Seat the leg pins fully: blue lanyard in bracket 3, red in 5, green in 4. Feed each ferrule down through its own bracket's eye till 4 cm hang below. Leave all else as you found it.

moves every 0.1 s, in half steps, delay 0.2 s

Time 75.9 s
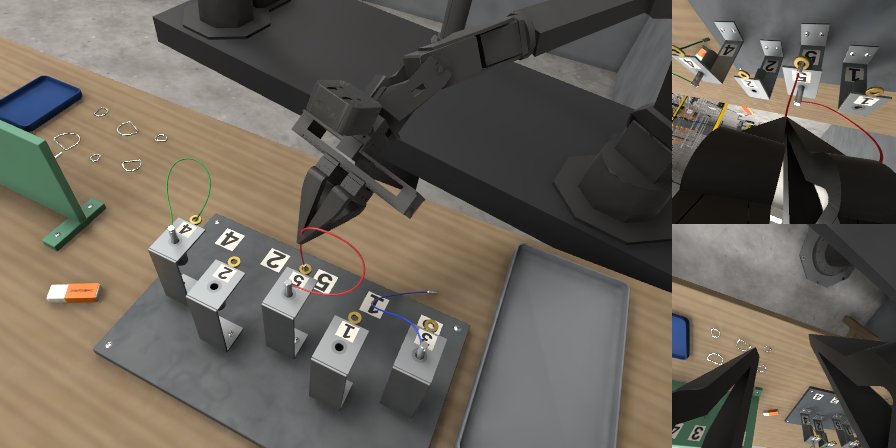C549 R445593450503599488599498514046 L498600327445565447569499427000

L503544507
L501540506
L497532503
L495518504
hold
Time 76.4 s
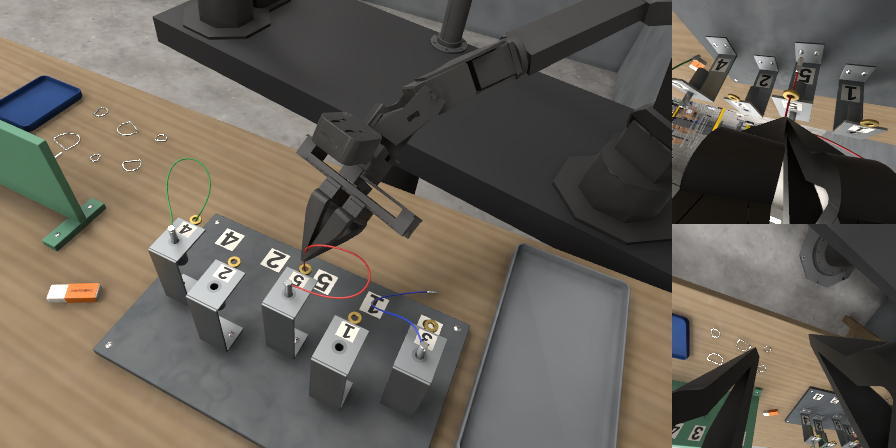C549 R445593450503599488599498514046 L499608328444564447569500427000

L497498503
hold
L497494503499502503522
hold
hold
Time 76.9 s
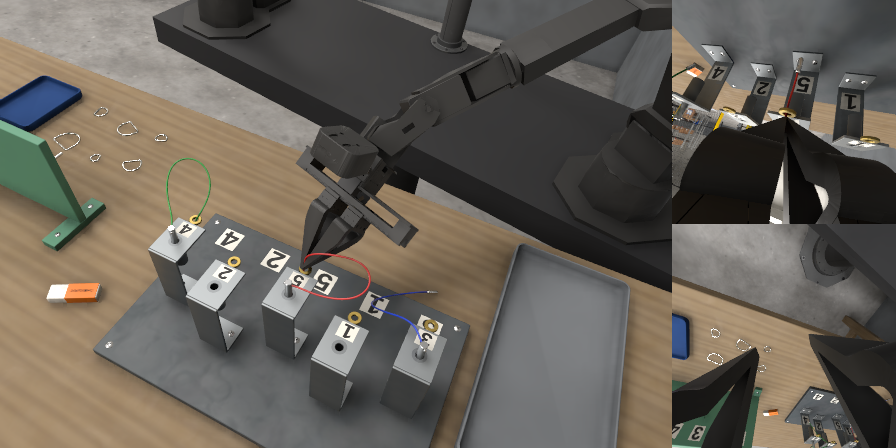C549 R445593450503599488599498514046 L498611328444564448568499427014

hold
L499488503
L504464505498500505500
L512440508497500508500
L521426517
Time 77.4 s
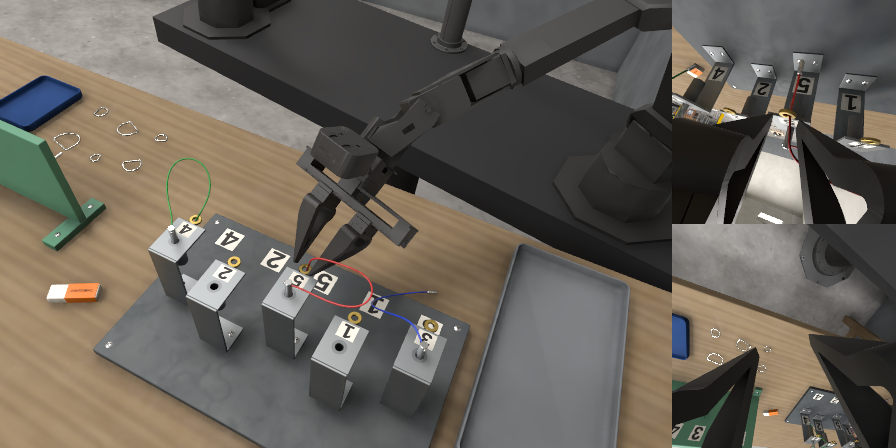C549 R445593450503599488599498514046 L498611328444564448568500427022

L529412527499500507500
L537414536502500504500
L542428543506500499500
L540440542508500499500
L535450535508502499500
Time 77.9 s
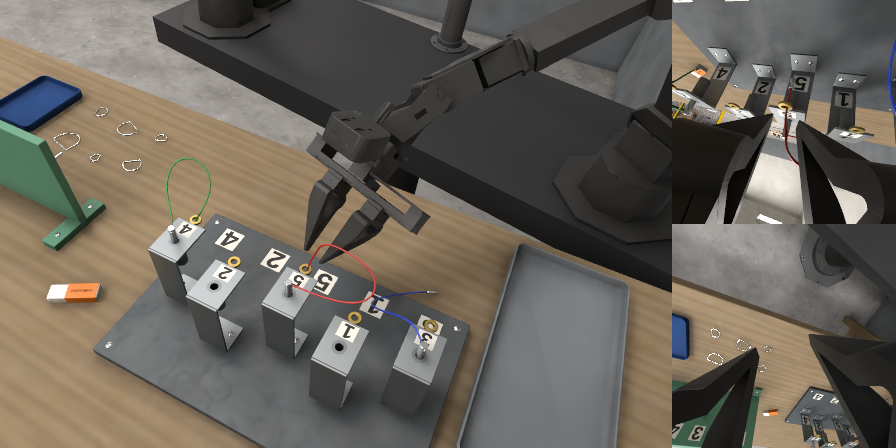C549 R445593450503599488599498514046 L503607332446566449568499427022

L524456525
L514458513502500504500
hold
hold
hold
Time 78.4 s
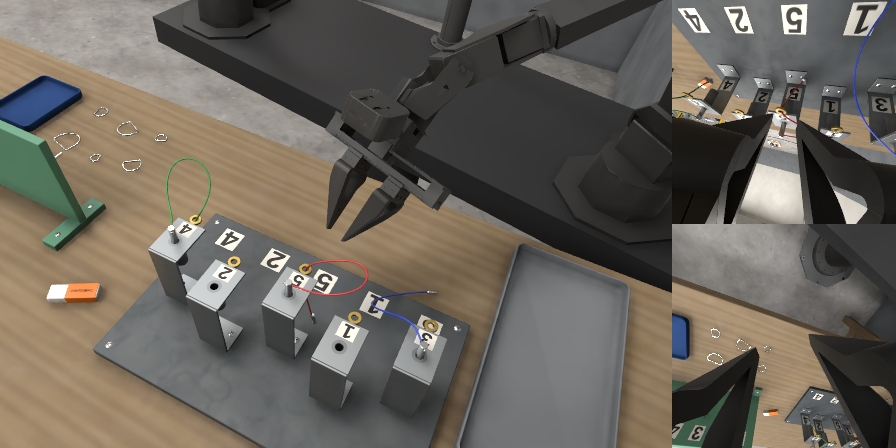C549 R445593450503599488599498514046 L508605337449572452568500427022

hold
hold
hold
hold
hold
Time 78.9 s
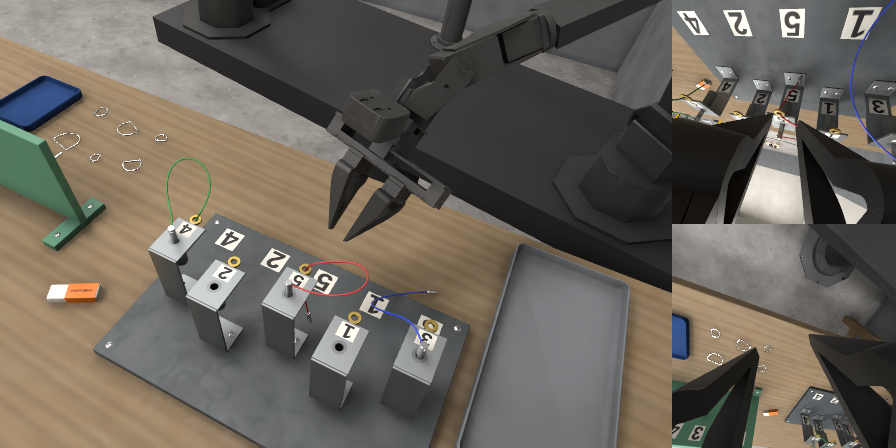C549 R445593450503599488599498514046 L508606337449572452568500427022

hold
L504474498497506497500
L508492494494510485500
L520506491493518468500
L535518489492526456500
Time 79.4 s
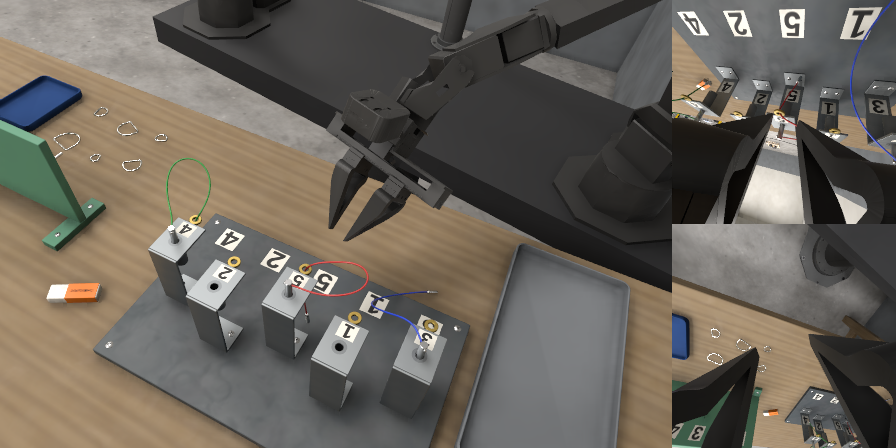C549 R445593450503599488599498514046 L508606337450573453567498426022

L544530490494534446500
L549530492497540442503
L550530494501542443500
L550530496507546445500
L549530497512548447500
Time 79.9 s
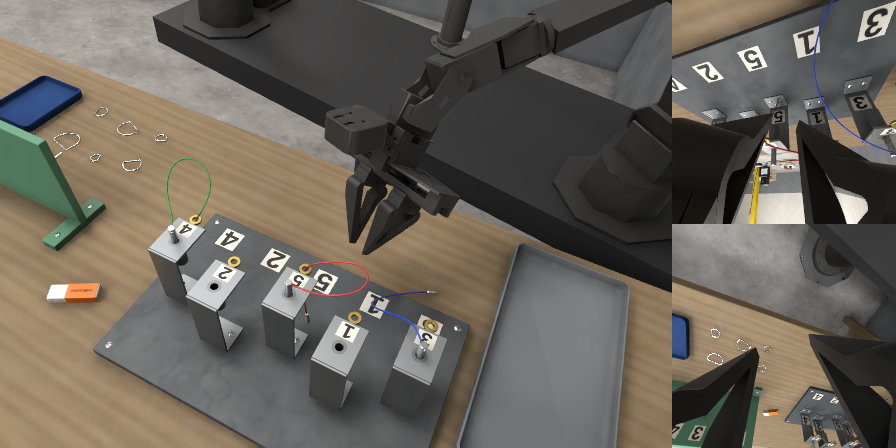C549 R445593450503599488599498514046 L516613336468585458544474414025

L549528497516552452500
L547528497520552455500
L542528497522552460500
L533522497521544469500
L524514496518534477500
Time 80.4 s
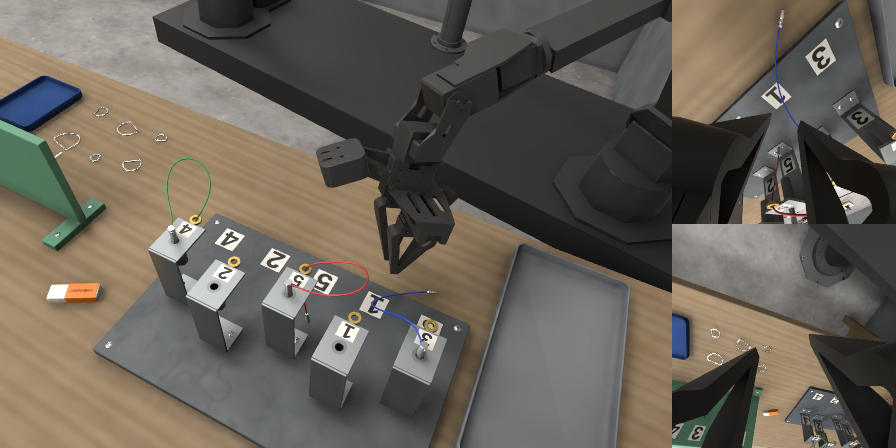C549 R445593450503599488599498514046 L527621336490596474499474404025

L514504496512520488500
hold
hold
hold
L488504498499494494500
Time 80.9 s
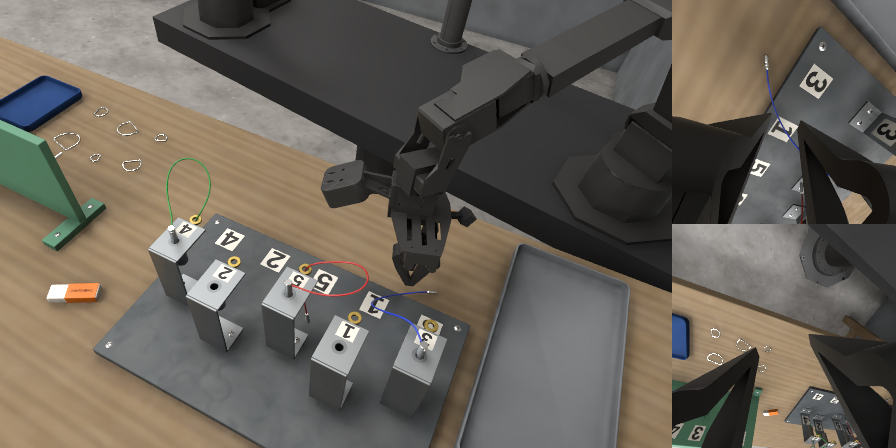C549 R445593450503599488599498514046 L531625336500599485478486404025

L482520503503486486497
L481538506505482481500
L483548507505484481500
L492550501503490488500
L500544496501494493500
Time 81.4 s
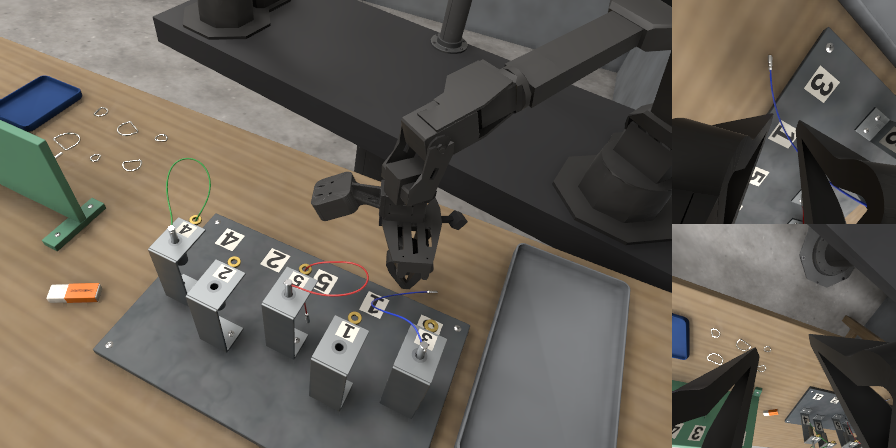C549 R445593450503599488599498514046 L530631337510599488484490402022

L501526493
L499510494498498501478
hold
hold
hold
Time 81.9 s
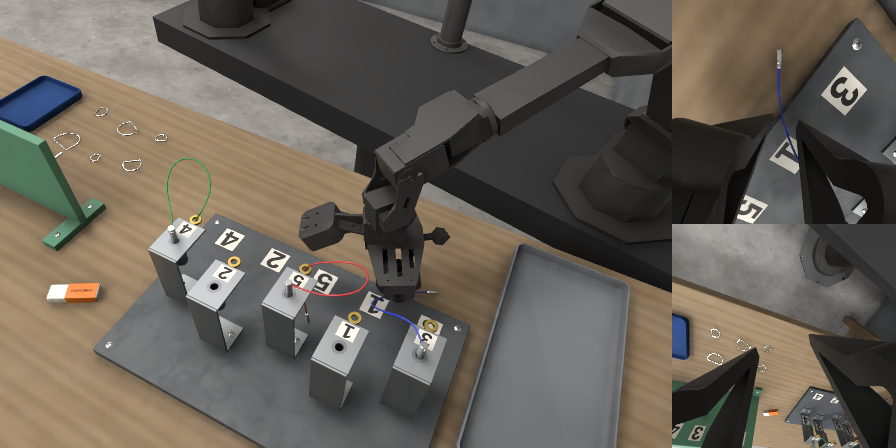C549 R445593450503599488599498514046 L530637337514598490486492401000

L500492496
L501474497498500505500
L506452498497500508500
L511438500
L514428503
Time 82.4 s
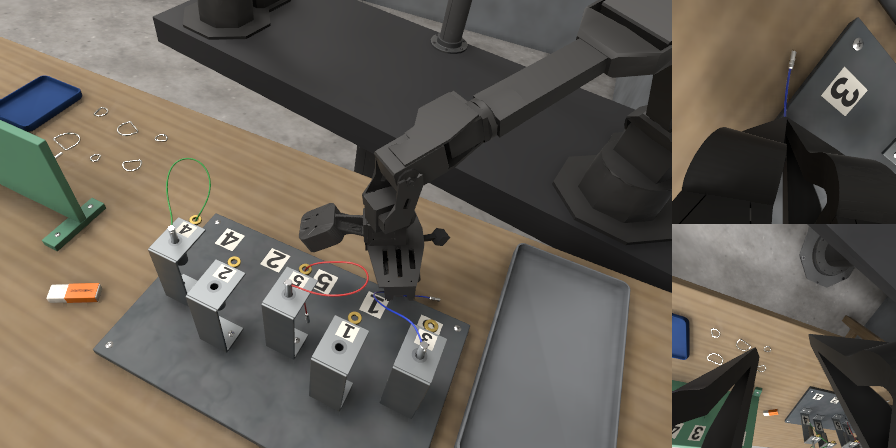C549 R445593450503599488599498514046 L531637337515598490486492401000

L515428504
L513436505
hold
L504454500
hold
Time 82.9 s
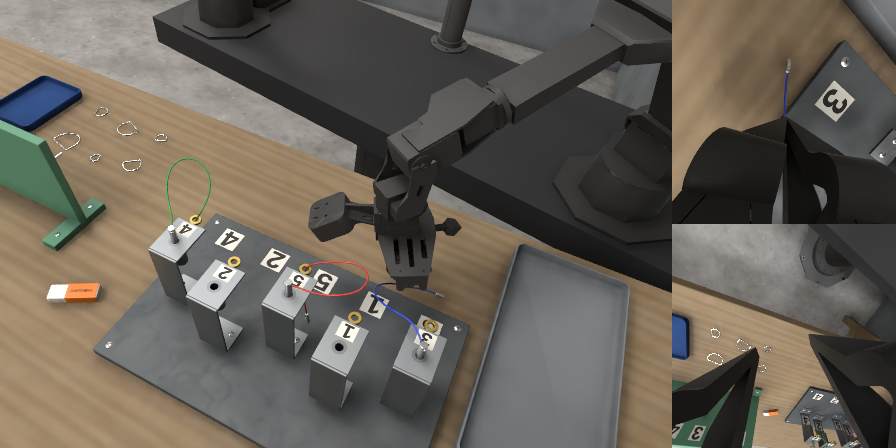C549 R445593450503599488599498514046 L533632338514598490486492401000

hold
hold
hold
L497454493490494513500
L496444486481486517500
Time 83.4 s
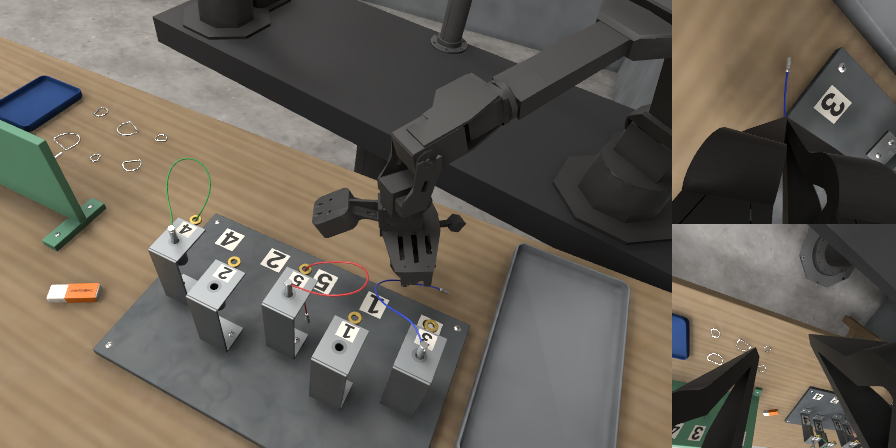C549 R445593450503599488599498514046 L534632338514598490486492401000

L495428478470472526500
L497414473461462532500
L499404472456456539500
L502400469453454542500
L504396470455454548500
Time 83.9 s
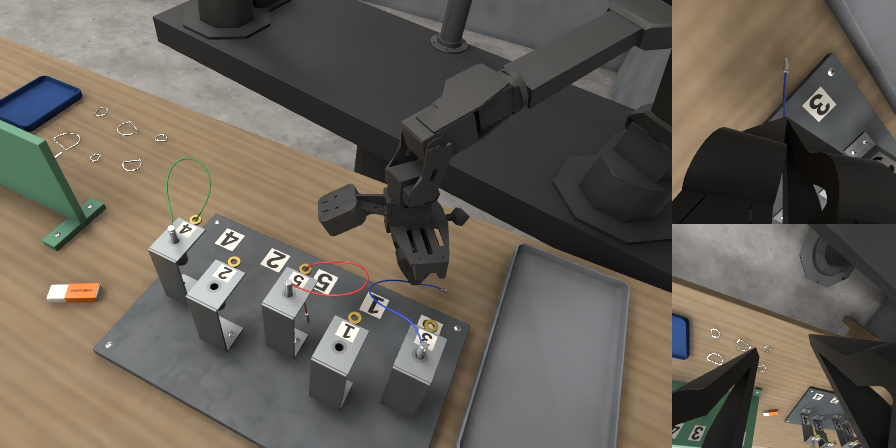C549 R445593450503599488599498514046 L534626335507597476508476403000

L506396469457456551500
L509394470458458555500
L510394472460460559500
L510394472464464563500
L512394471466466567500
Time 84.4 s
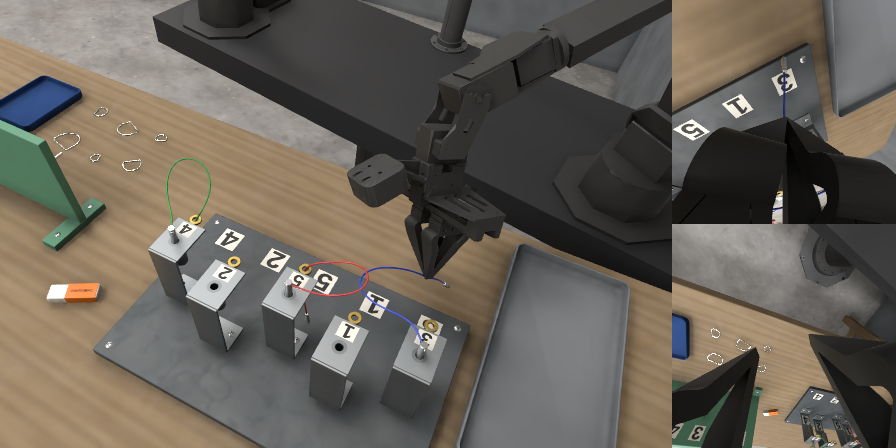C549 R445593450503599488599498514046 L536613329492587451547460421000

L513392468469470570500
L515392465474474570500
L512398462478480566500
L508410462482484555500
L497440462488490538500
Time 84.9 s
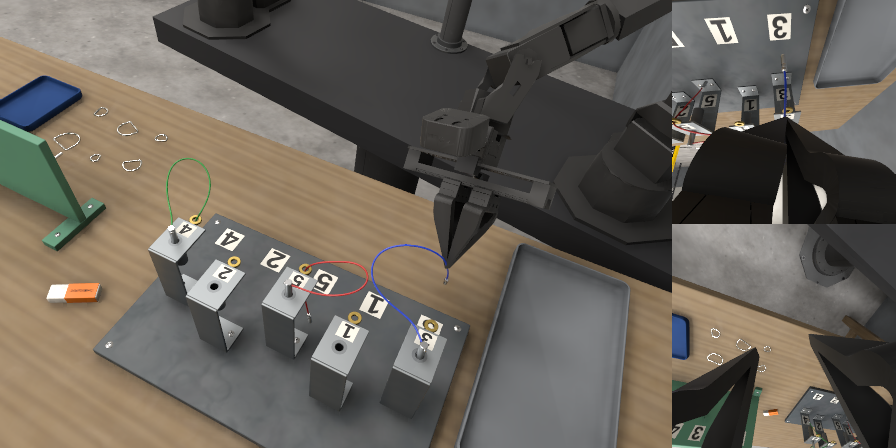C549 R445593450503599488599498514046 L537600323473571435575473440000

L489466465
L489480474
hold
hold
hold
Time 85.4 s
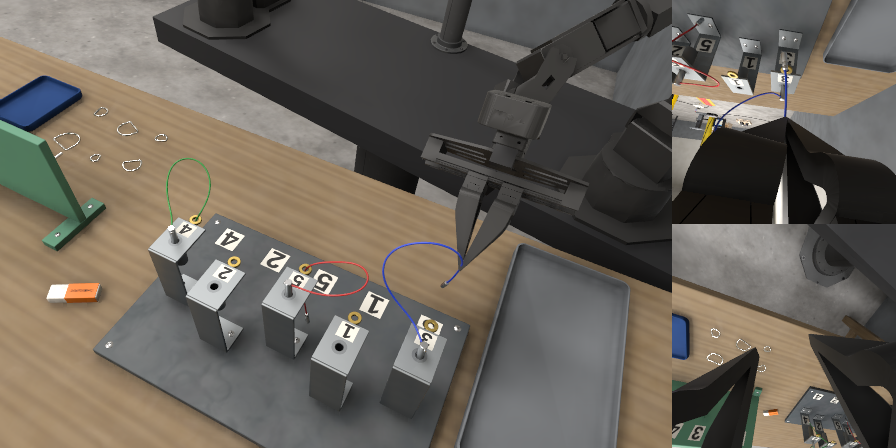C549 R445593450503599488599498514046 L537595317465562430583485446000

hold
hold
L487482486486500497500
L482480477473500494500
L476480474465500489500
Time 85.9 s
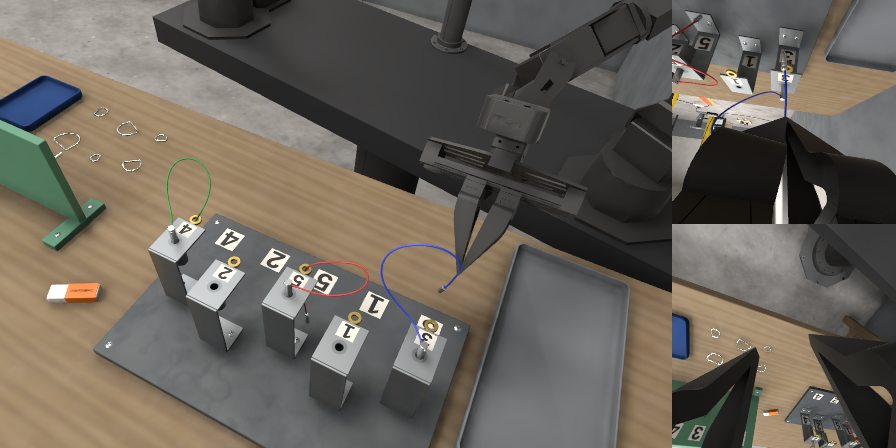C549 R445593450503599488599498514046 L537595317465562430583485446000

L476482474465500489500
L476482475473502492500
L482486479
L489496485491502499500
L497506493496500500500
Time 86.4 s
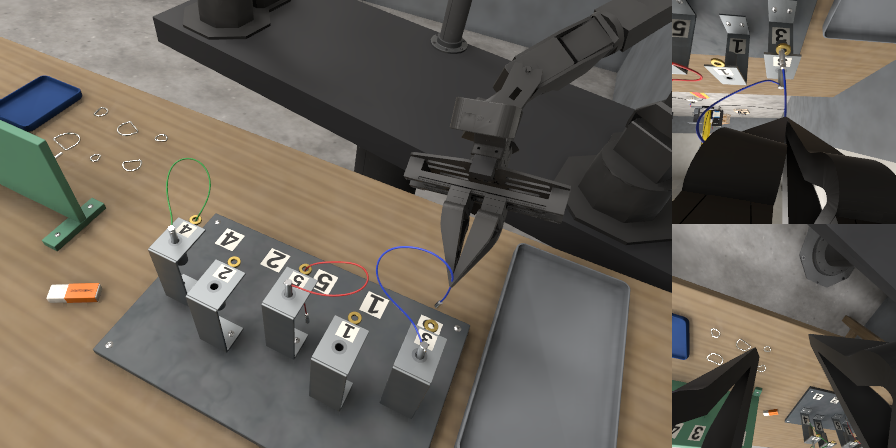C549 R445593450503599488599498514046 L533594312469551420581470450000

L499506494498500501500
L501504497
hold
hold
hold
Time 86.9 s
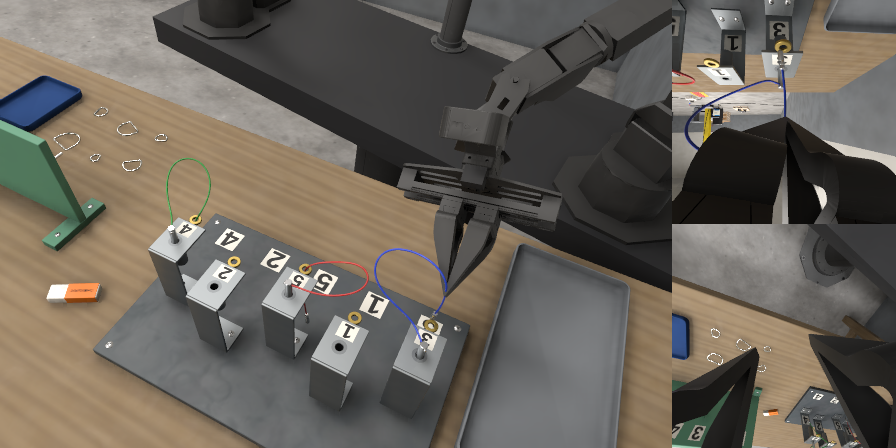C549 R445593450503599488599498514046 L533596311469549419581469450000

L501500493
L502504490
L501508491
L499510498
L496514502
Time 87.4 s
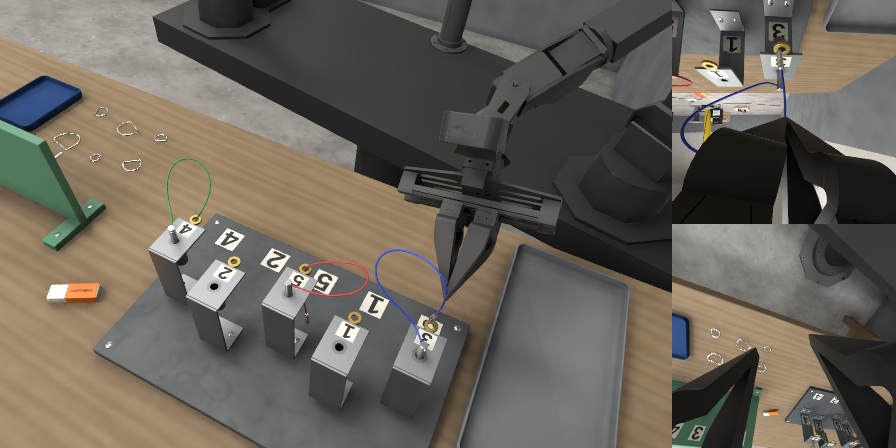C549 R445593450503599488599498514046 L533597311469549419581469450000

L495520504
L495528509
L498534510
L497542508
L496544506
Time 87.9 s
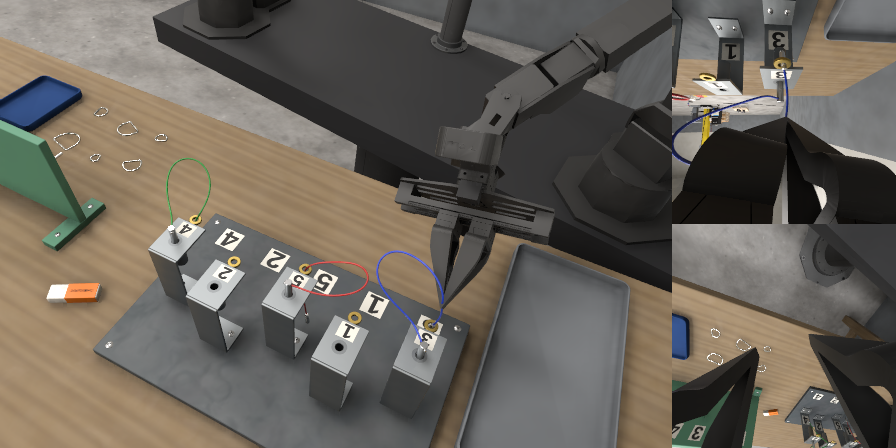C549 R445593450503599488599498514046 L533602311469549419581469451000

L494542507
L496532506
L495520504
hold
hold
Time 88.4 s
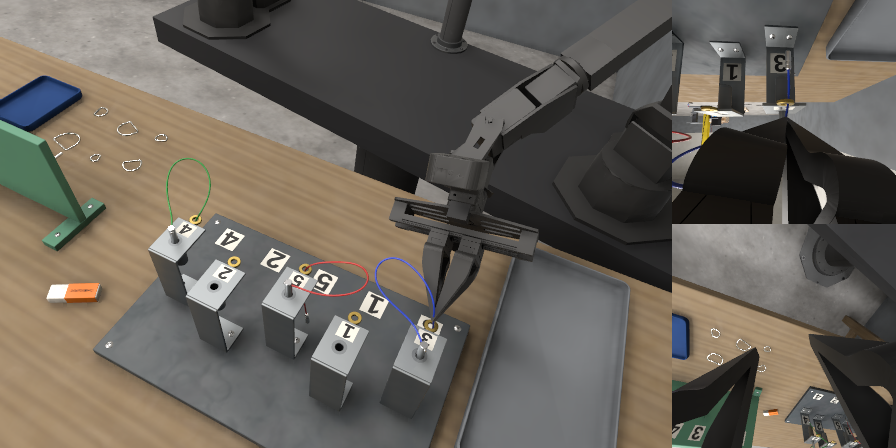C549 R445593450503599488599498514046 L533610312469549419581469451000

hold
L497498503
L497498503498502501522
hold
hold
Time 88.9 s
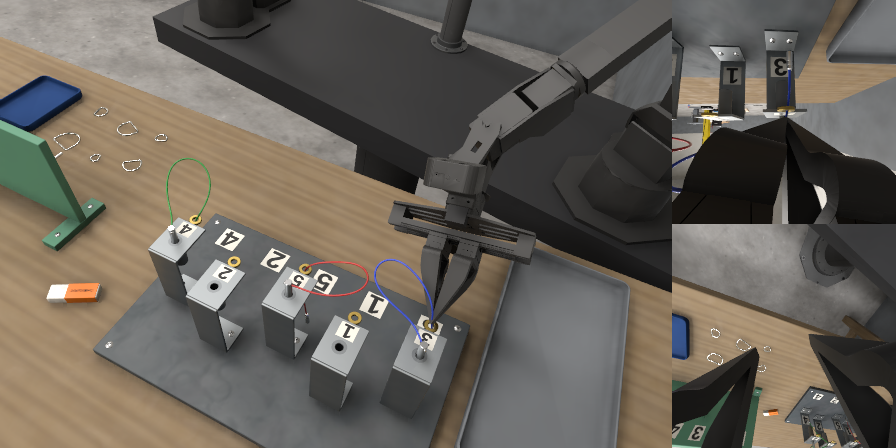C549 R445593450503599488599498514046 L533610312469549418581469451022

hold
L499492503
L504472509499500503500
L511450519498500505500
L516438532499500507500
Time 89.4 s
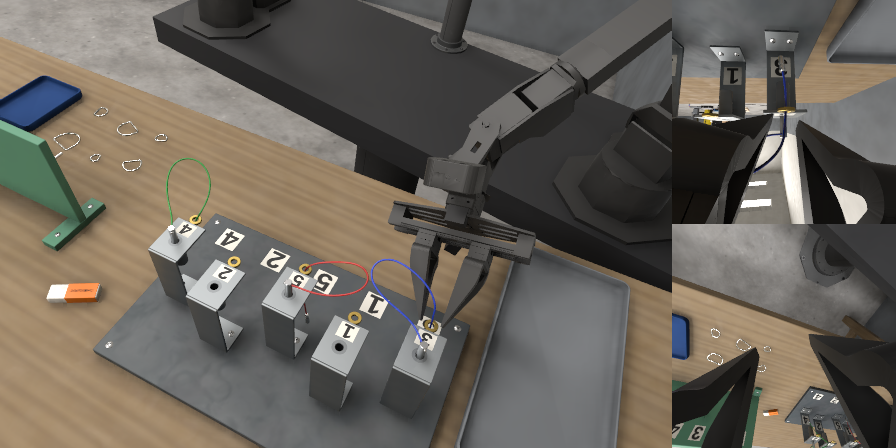C549 R445593450503599488599498514046 L533610312469549419581468450022

L522426545501500508500
L521430554509500507500
L518440557519500503500
L514452553520500502500
L510460544519500503500
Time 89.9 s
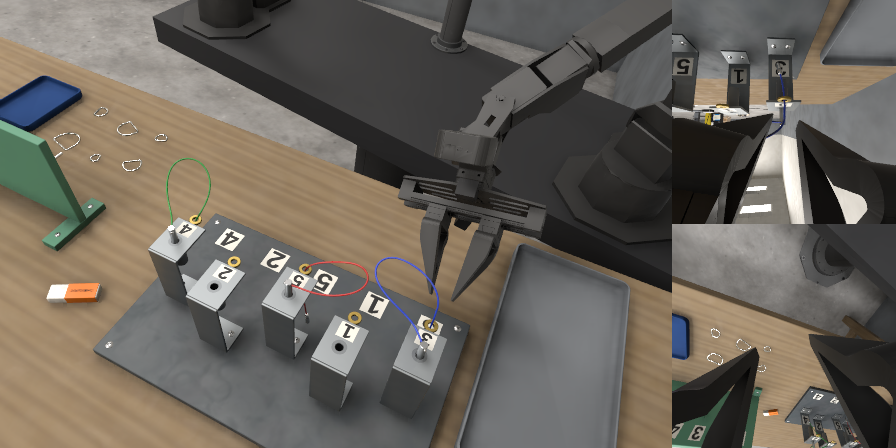C549 R445593450503599488599498514046 L536605320470555422580470448022

L504460529511500506500
hold
hold
hold
hold
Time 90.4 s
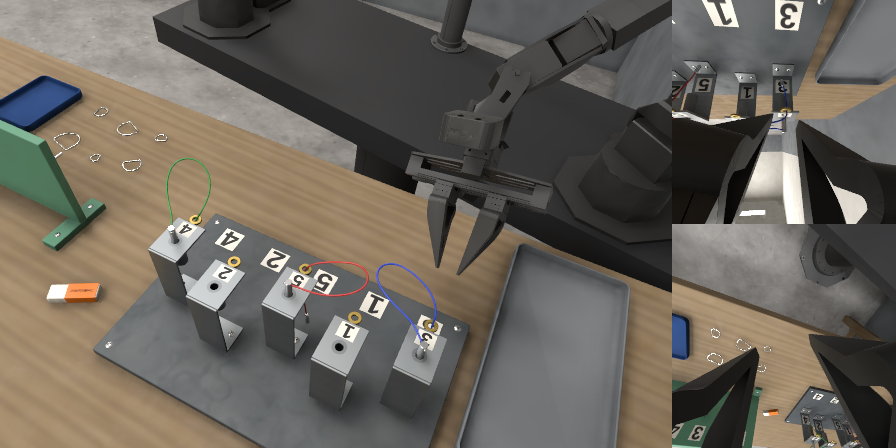C549 R445593450503599488599498514046 L538605325472563428579473445022

L496458500
hold
hold
L504456515497500508506
L514454533497500508518
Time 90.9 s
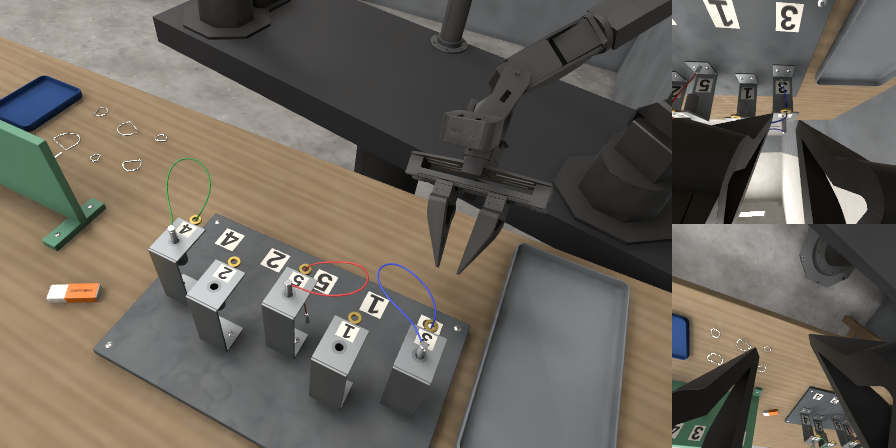C549 R445593450503599488599498514046 L538605326472564428579473445022

L525444557
L532440573498500505506
L532442573
L527448562
L520460541
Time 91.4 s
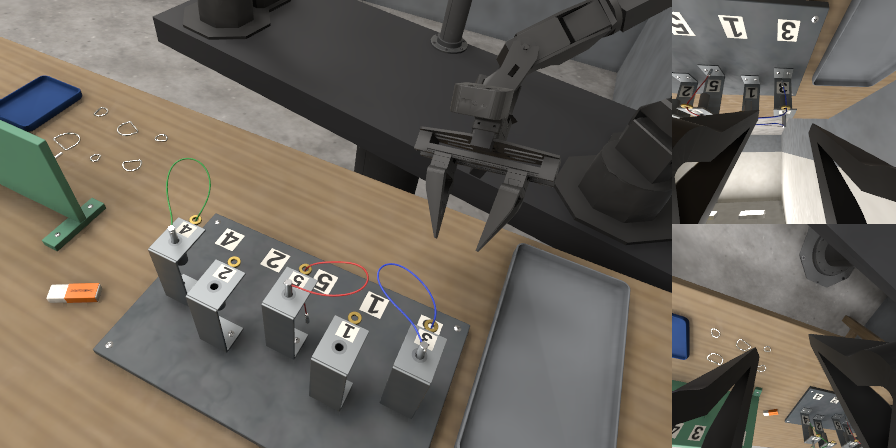C549 R445593450503599488599498514046 L542600336472563428579473445046

L512468523
hold
hold
hold
hold
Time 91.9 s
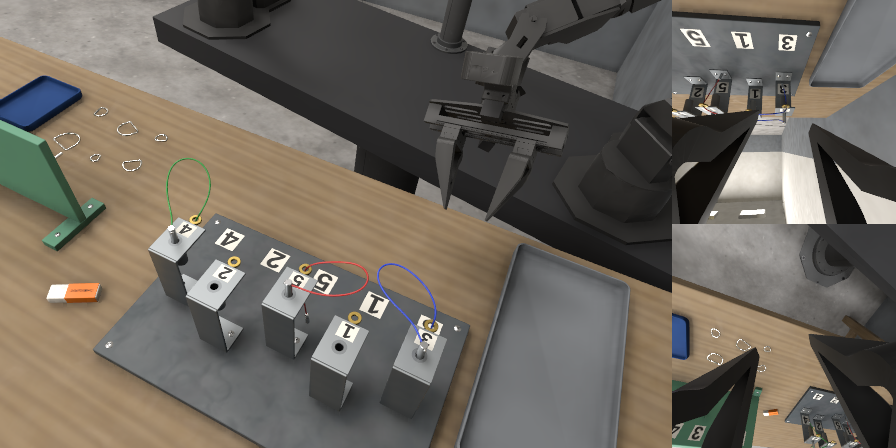C549 R445593450503599488599498514046 L543598340472563428579473445046

hold
hold
hold
hold
hold
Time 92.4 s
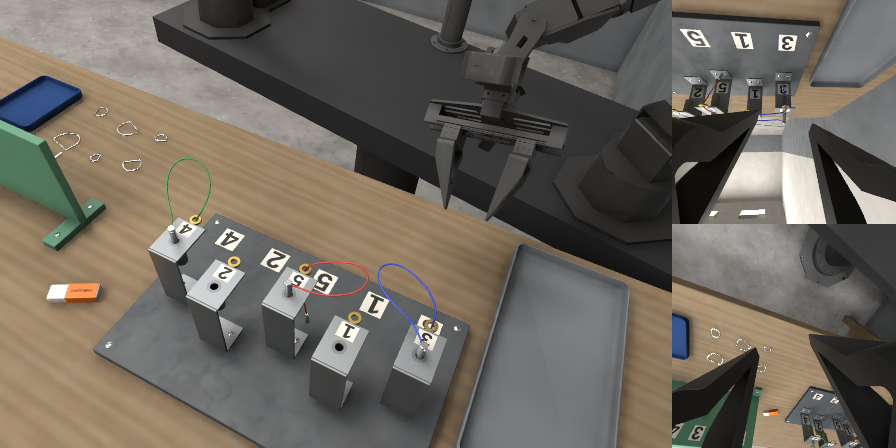C549 R445593450503599488599498514046 L543598340472563428579473445046

hold
hold
hold
hold
hold
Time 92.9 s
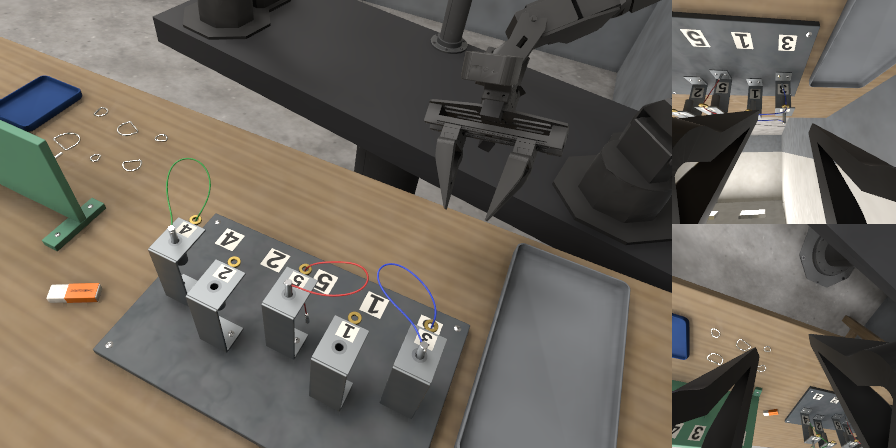C549 R445593450503599488599498514046 L543598340472563428579473445046

done
